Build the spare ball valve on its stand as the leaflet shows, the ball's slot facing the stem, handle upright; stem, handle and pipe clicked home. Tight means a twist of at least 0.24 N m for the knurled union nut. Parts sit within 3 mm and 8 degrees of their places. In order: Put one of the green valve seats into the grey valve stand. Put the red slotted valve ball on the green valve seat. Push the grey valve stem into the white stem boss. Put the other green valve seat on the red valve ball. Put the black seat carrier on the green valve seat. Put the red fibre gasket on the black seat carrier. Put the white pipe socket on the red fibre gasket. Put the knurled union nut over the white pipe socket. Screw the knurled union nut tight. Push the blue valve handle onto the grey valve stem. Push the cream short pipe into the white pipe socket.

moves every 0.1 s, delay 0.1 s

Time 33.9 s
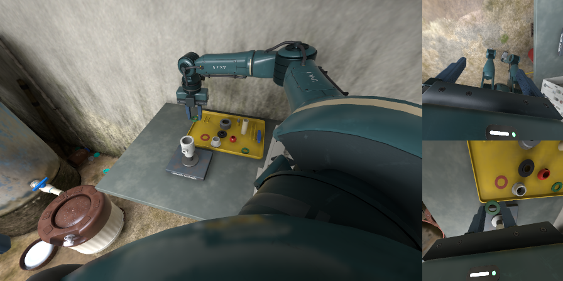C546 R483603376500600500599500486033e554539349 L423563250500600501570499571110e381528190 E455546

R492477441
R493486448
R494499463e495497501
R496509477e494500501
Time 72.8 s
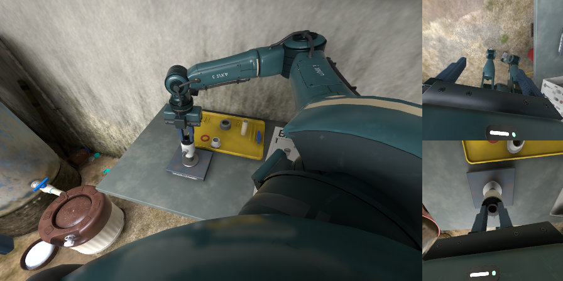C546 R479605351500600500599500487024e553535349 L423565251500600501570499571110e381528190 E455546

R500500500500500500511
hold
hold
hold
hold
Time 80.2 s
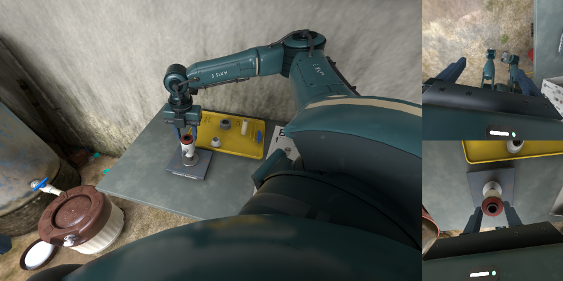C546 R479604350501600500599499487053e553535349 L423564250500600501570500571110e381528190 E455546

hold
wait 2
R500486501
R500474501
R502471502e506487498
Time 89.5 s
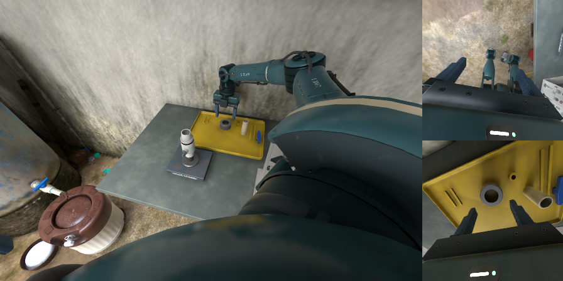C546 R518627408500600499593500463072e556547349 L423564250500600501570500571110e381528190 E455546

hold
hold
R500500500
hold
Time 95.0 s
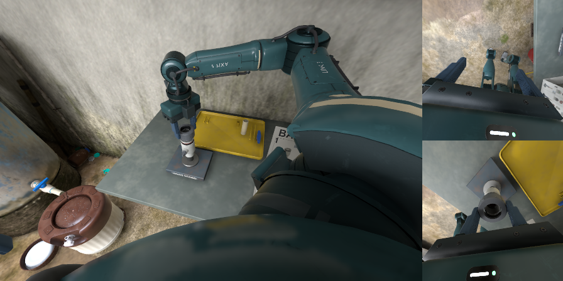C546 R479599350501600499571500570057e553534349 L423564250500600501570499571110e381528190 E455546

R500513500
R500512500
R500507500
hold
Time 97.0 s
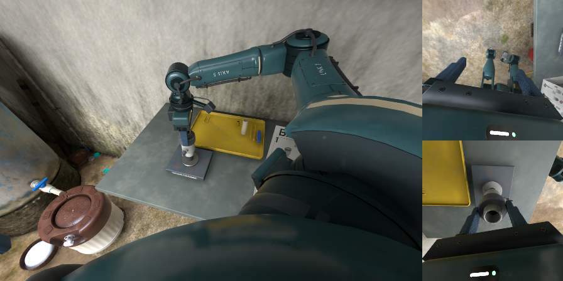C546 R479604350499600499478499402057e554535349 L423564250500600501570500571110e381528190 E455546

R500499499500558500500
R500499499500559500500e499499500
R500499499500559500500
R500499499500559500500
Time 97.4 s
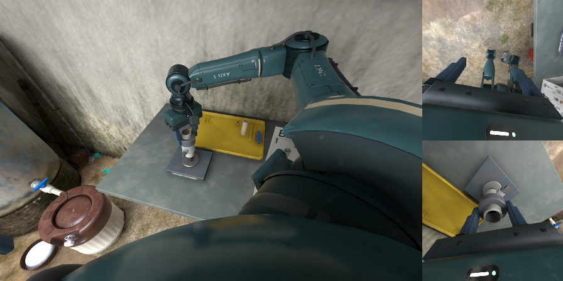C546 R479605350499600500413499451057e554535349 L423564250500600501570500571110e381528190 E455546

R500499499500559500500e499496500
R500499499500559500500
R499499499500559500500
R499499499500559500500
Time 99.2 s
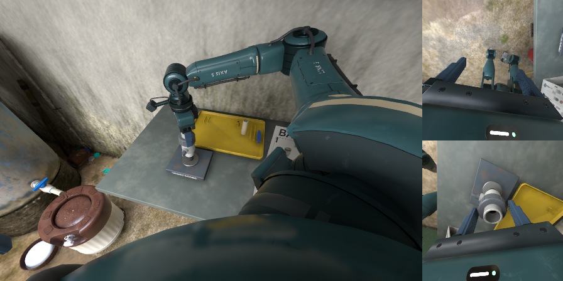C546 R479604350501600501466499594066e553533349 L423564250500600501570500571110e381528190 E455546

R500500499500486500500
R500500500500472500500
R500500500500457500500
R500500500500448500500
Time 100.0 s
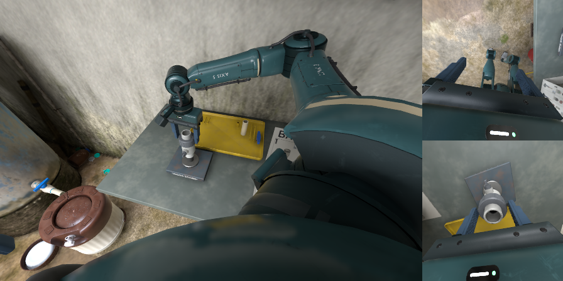C546 R479605350499600501401499513066e553536349 L423565251500600501570500571110e381529190 E455546

R500500501500443500500
R501500500500442500500e502498499
R500500500500442500500
R500499500500442500500
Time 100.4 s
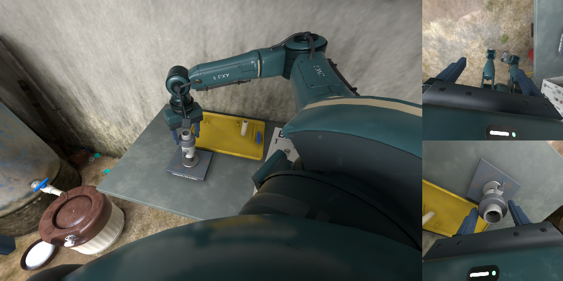C546 R479604350499600500423499436066e554534349 L423564250500600501570499571110e381528190 E455546

R500499501500442500500
R500500501500442500500e501498500
R500500500500441500500
R500500500500442500500
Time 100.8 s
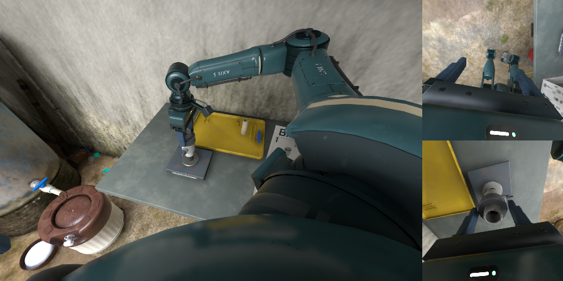C546 R479604351499600499496499400066e554534349 L423564250500600501570500571110e381528190 E455546

R500500500500442500500
R500500500500442500500
R500500500500442499500e497499501
R500500500500442499500
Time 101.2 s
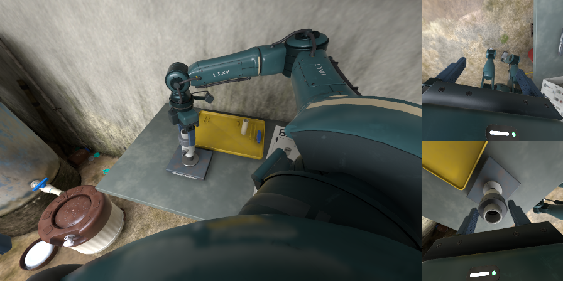C546 R479604350500600499571500430066e553535349 L423564250500600501570500571110e381528190 E455546

R499500500500442500500
R500501500499442500500
R500500500500442500500e497498500
R499500500500442500500
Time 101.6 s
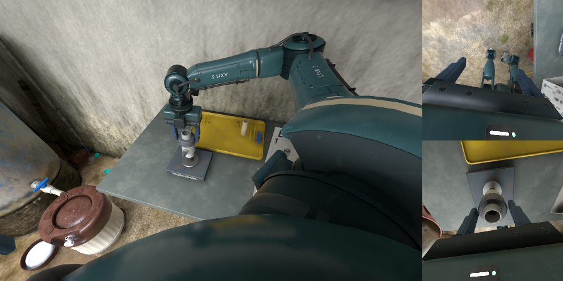C546 R479605350501600499600499505066e553536349 L423565250500600501570500571110e381529190 E455546

R499500500500442500500
R500500500500443500500
R500500500500451500500
R500500500500462500500e498499500
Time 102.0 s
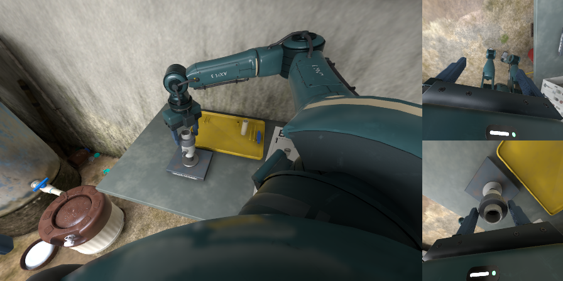C546 R479604350501600500565499576066e553536350 L423564250500600501570499571110e381528190 E455546

R500500500500478500500
hold
hold
hold
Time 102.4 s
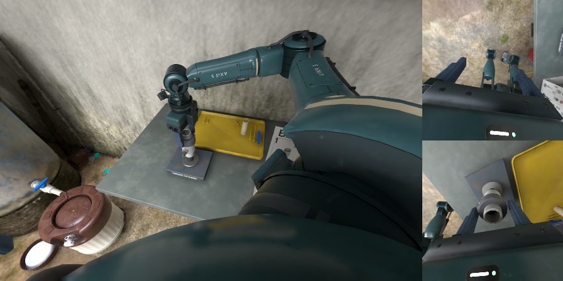C546 R479604350501600500542499591066e553535350 L423564250500600501570500571110e381528190 E455546

R500500500500500500460
R500500500500500500460
R500500500500500500460
R500500500500500500490
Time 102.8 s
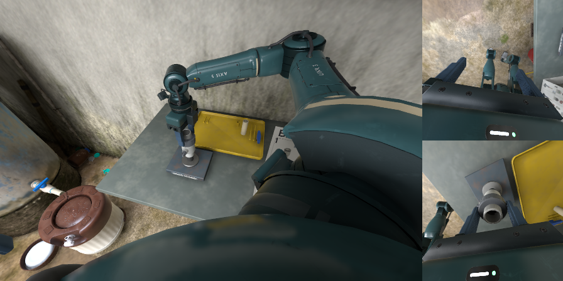C546 R479604350501600500542499591058e553535349 L423564250500600501570500571110e381528190 E455546

R500500500500500500490
R500500500500500500490
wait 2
R500500500500508500500
R500500500500521500500
R500500500500536500500
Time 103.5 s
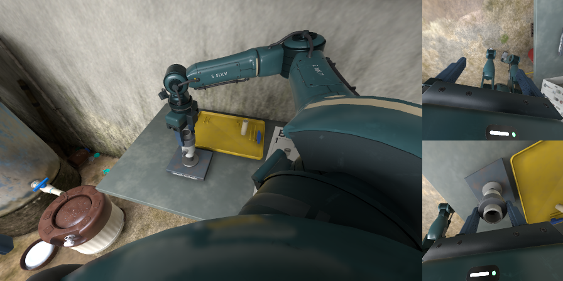C546 R479604350501600500553499584057e553535350 L423564250500600501570500571110e381528190 E455546

R500500500500548500500e499498500
R500500500500555500500
R500500500500557500500
R500500500500559500500
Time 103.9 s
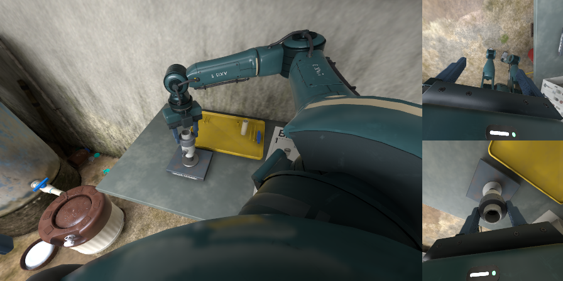C546 R479604351501600499596499526057e553535349 L423564250500600501570500571110e381528190 E455546

R500500500500559500500e500499500
R500500499500558500500
R500500499500558500500
R500500499500558500500e502498499
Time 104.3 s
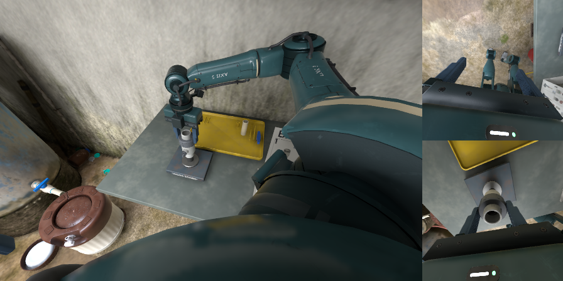C546 R479605350500600499584499446057e553536349 L423565250500600501570500571110e381529190 E455546

R500500499500559500500
R499500499500558500500
R499500499500557500500
R499500500500558500500
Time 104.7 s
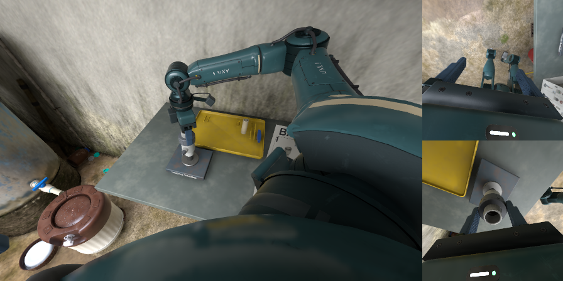C546 R479603350499600499517499401057e554534349 L423563250500600501570500571110e381527190 E455546

R499500500500559500500e502497500
R499500500500558500500
R499500500500558500500
R499500500501558500500
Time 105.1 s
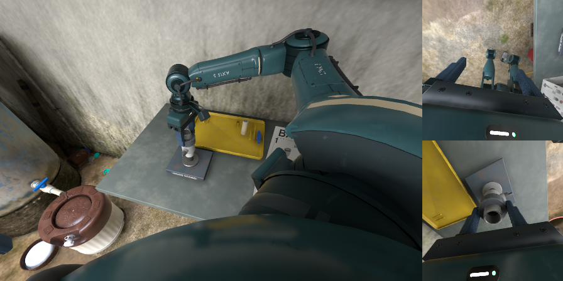C546 R479604350499600499438499421057e554534349 L423564251500600501570499571110e381528190 E455546

R499500500501558500500e501497500
R499500500501559500500
R499500500500558500500
R499500500500558500500
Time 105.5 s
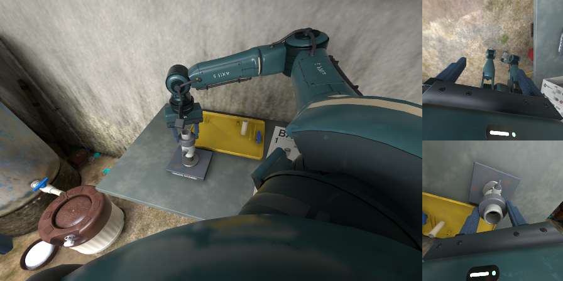C546 R479604350499600501400499492057e554534349 L423564250500600501570500571110e381528190 E455546

R499500500500559500500
R499500500500558500500e499497500
R499500500500558500500
R500500500500553500500
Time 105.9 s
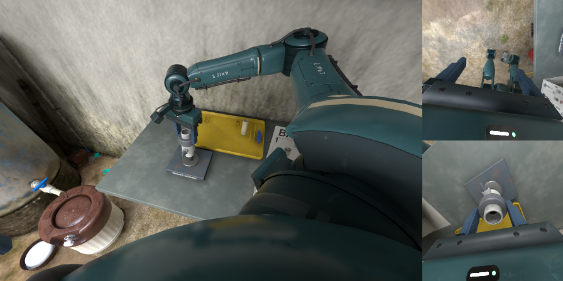C546 R479604350500600501428499569057e553533349 L423563250500600501570500571110e381528190 E455546

R500500500500544500500
R500500500500530500500
R500500500500514500500
hold
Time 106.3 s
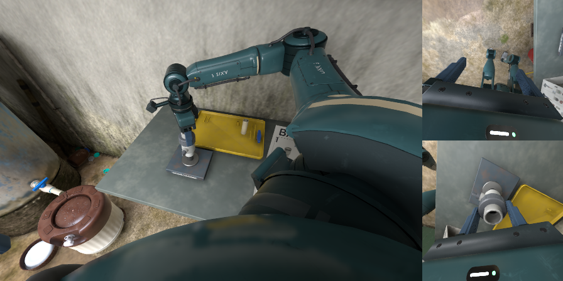C546 R479604350500600501465499594057e553534349 L423563250500600501570500571110e381528190 E455546

hold
R500499500500500500510
R500499500500500500509
hold
R500500500
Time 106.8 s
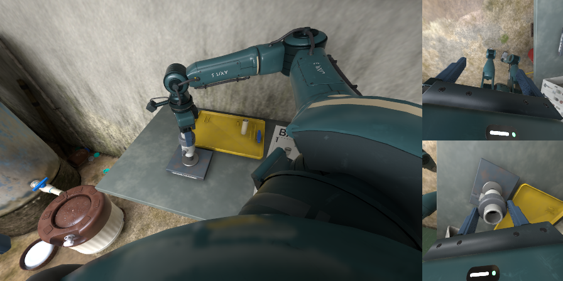C546 R479604350500600501465499594066e553534349 L423563250500600501570500571110e381528190 E455546

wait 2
R500500500500498500500
R500500500500486500500
R500500500500472500500
R500500500500458500500e500498500
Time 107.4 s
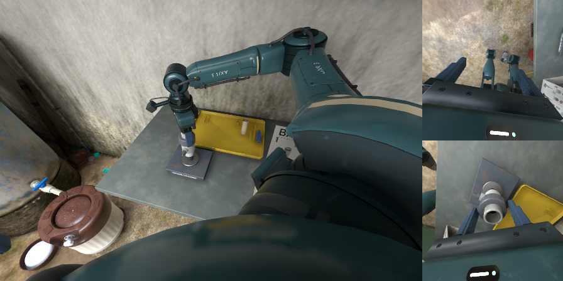C546 R479604350500600501453499588066e553534349 L423563250500600501570499571110e381528190 E455546

R500500500500448500500
R500500500500443500500
R501501500500442500500
R501501500500442500500e501500500
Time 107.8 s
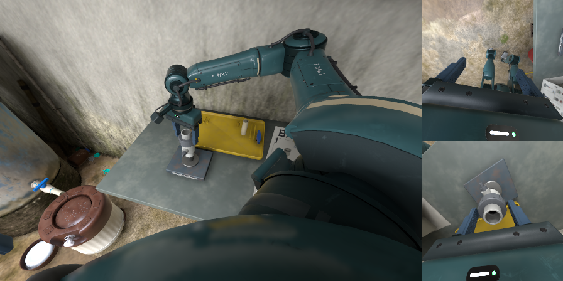C546 R479604350499600501406499534066e554535349 L423564251500600501570499571110e381528190 E455546

R500500500500442500500
R500499500500442500500
R500501500500442500500
R500500500500442500500e501498499
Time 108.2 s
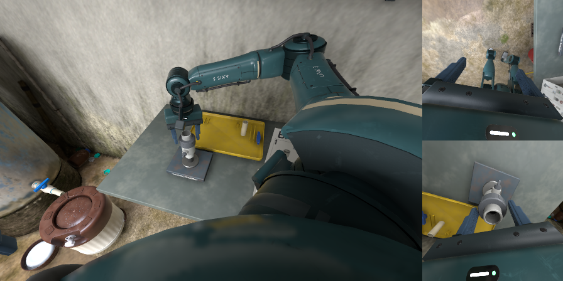C546 R479606350499600500412499453066e554537349 L423566250500600501570500571110e381529190 E455546

R500500500500442500500
R500499500500442500500
R500499501500442500500
R501501501500442500500e501498500
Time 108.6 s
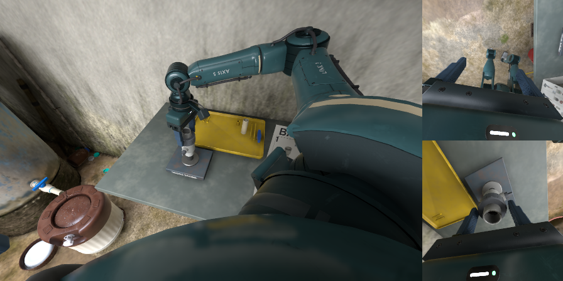C546 R479603350499600499476499403066e554534349 L423563250500600501570499571110e381527190 E455546

R500500500500442500500
R499500500500442500500
R500500500500442500500
R500500500500441500500
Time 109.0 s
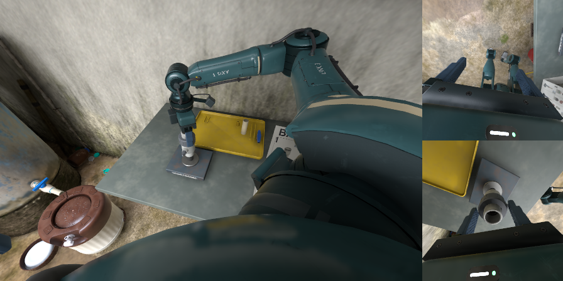C546 R479604351499600499555499416066e554534349 L423564250500600501570499571110e381528190 E455546

R500500500500441500500e499498500
R500500500500442499500
R500500500500442499500
R499500500500442500500
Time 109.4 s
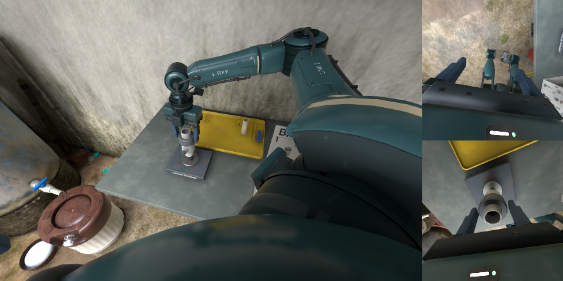C546 R479603351501600499599499485066e553534349 L423563250500600501570500571110e381528190 E455546

R499500500500442500500e499499501
R500500500500442500500
R500500500500443500500
R500501500500451500500
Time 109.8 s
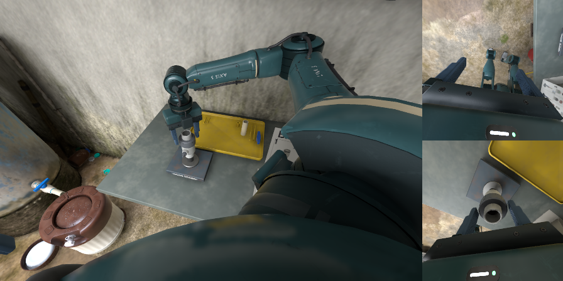C545 R479606351501600500578499563066e553537350 L423566251500600501570500571110e381529190 E455546

R500500500500462500500
R500500500500478500500
hold
hold
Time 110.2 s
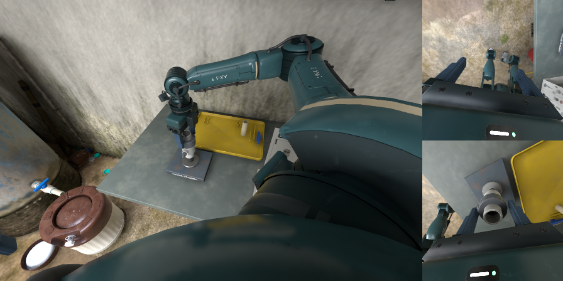C546 R479606350501600500542499591066e553537350 L423566250500600501570500571110e381529190 E455546

hold
R500500500500500499460
R500500500500500500460
R500500500500500500460
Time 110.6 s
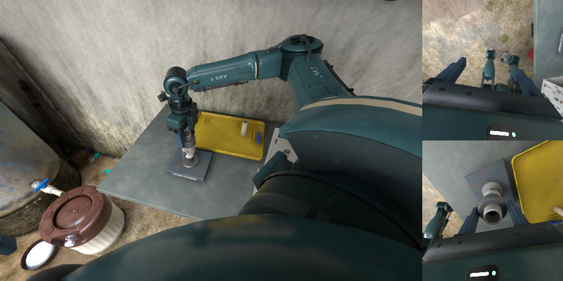C546 R479606351501600500542499591058e553537350 L423566250500600501570500571110e381529190 E455546

R500500500500500500490
R500500500500500500490
R500500500500500500490
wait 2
R500500500500508500500
R500500500500521500500
R500500500500536500500
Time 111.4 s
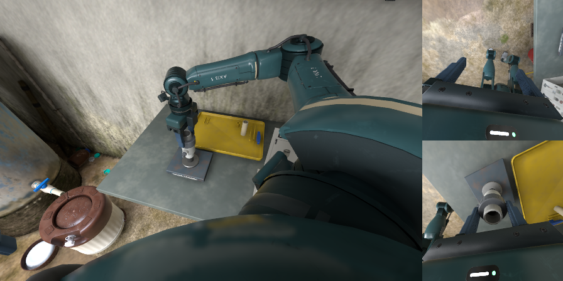C546 R479606351501600500549499587057e553537350 L423566250500600501570500571110e381529190 E455546

R500500500500548500500
R500500500500555500500
R500500499500558500500e500499500
R500500499500558500500
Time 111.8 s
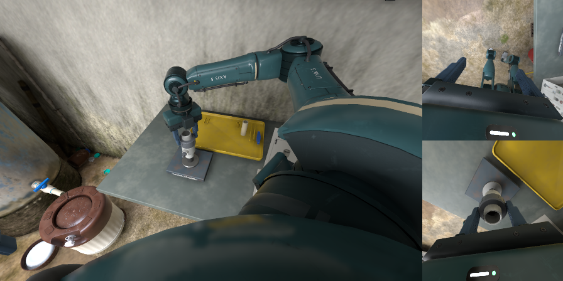C546 R479606351501600499593499536057e553538350 L423566250500600501570500571110e381529190 E455546

R500500499500558500500
R500500499500558500500e501499500 Le501500500
R500500499500558500500
R499500499500558500500
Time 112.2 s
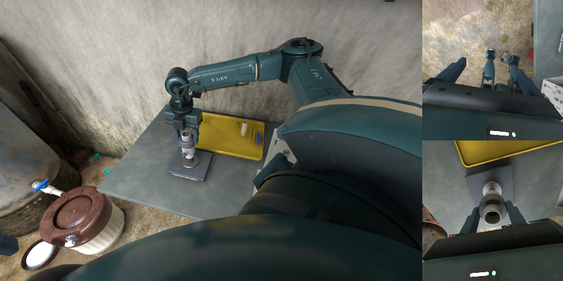C546 R479606351500600498589499455057e553537349 L423566250500600501570500571110e381528190 E455546

R499500499500558500500
R499500499500558500500e500499500
R499500499500558500500
R499500499500558500500
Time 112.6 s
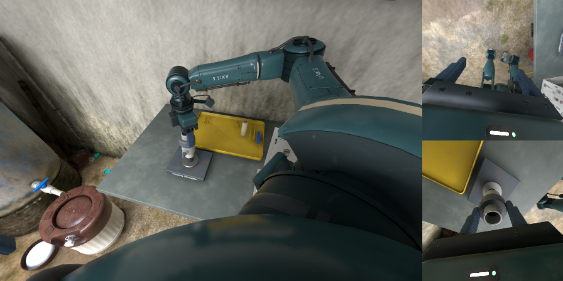C546 R479606350499600498527499404057e554538349 L423566251500600501570500571110e381528190 E455546

R499500500501558500500
R498500500501558500500e499499500
R498500500501558500500
R498500500501558500500
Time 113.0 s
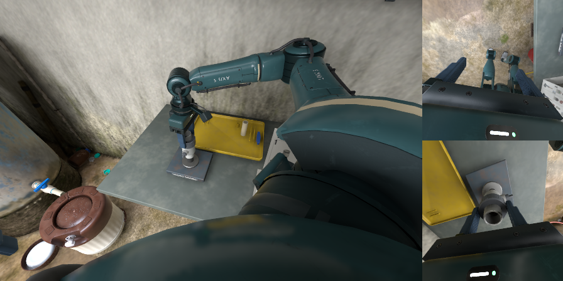C546 R479606350499600499447499415057e554538349 L423566250500600501570500571110e381528190 E455546

R499500500501558500500e499498500
R499500501501558500500
R499500501501558500500
R499500501500558500500
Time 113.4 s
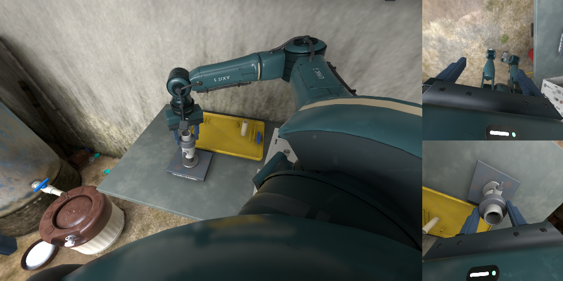C546 R479606350498600500402499483057e554538349 L423566251500600501570500571110e381528190 E455546

R499500501500557500500e498498500
R499500501500558500500
R499500501500558500500
R500500501500554500500
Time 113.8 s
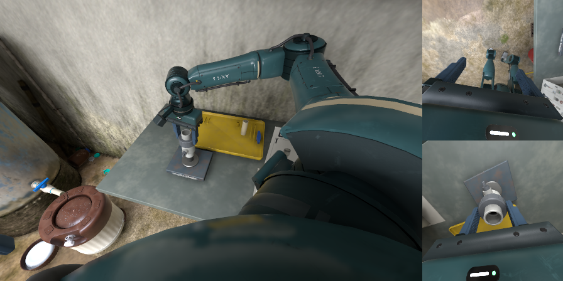C546 R479605350499600501421499561057e554537349 L423564250500600501570499571110e381528190 E455546

R500500501500544500500
R500500501500530500500
R500500501500515500500
hold
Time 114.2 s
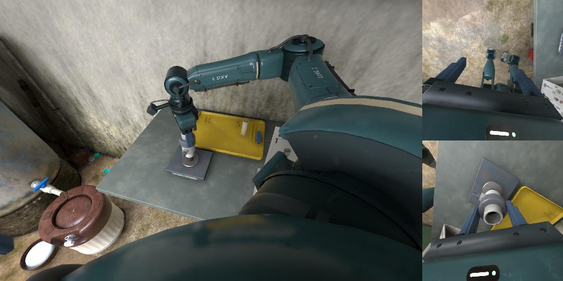C546 R479605350500600501464499593057e553537350 L423565251500600501570499571110e381528190 E455546

hold
R500500500500499500510
R500500500500499500509
hold
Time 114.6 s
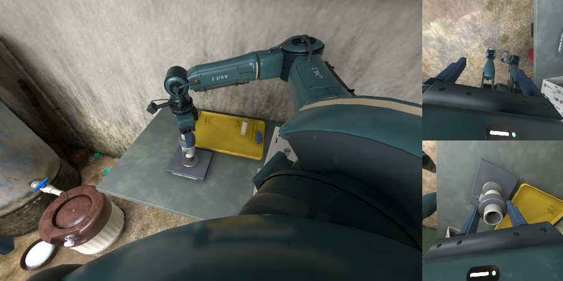C546 R479605350500600501465499594066e553537350 L423565250500600501570500571110e381528190 E455546

hold
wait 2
R500500500500498500500
R500500500500486500500
R500500500500471500500
